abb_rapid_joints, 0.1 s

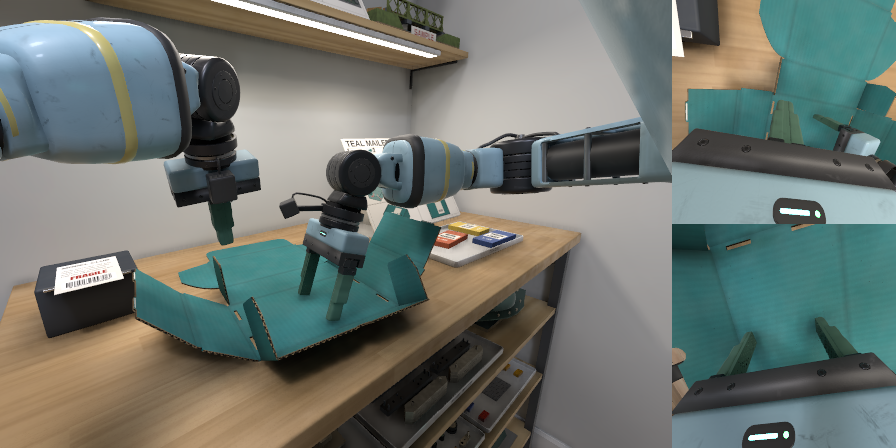R joints 107 34 -84 101 84 -73 -14, 517 -80 837, 6 31 -95, 99 -17 0, 83. L joints 118 15 -79 79 77 -86 53, 615 22 946, 25 -16 -96, -18 -98 11, 0. Torso joints 365. Base. Camera 166 203 1086, 71 -65 -26, -68 -73 -1
T_ROB_R: MoveAbsJ [107.0,34.2,-83.5,101.2,83.8,-73.2,-14.4], vmax, fine, tool0;
T_ROB_R: g_MoveTo 83.4;
T_ROB_L: MoveAbsJ [118.2,15.1,-78.6,78.7,77.2,-85.7,53.0], vmax, fine, tool0;
T_ROB_L: g_MoveTo 0.0;
Set_torso [364.8];
Set_base [0.0,0.0,0.0];

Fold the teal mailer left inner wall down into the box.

T_ROB_R: MoveAbsJ [106.2,34.0,-84.4,100.9,82.6,-72.4,-14.4], vmax, fine, tool0;
T_ROB_R: g_MoveTo 83.3;
T_ROB_L: MoveAbsJ [118.2,10.1,-78.5,66.4,73.0,-80.5,46.2], vmax, fine, tool0;
